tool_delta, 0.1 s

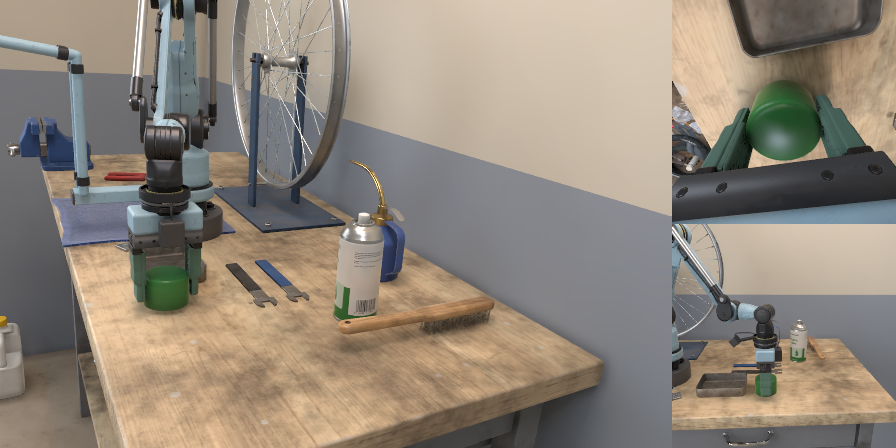R -223 362 788, 0 100 0, 88 0 48, 65. Camera 391, 2 30 95, 100 -7 0

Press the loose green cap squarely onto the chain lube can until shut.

R497506467500500500490
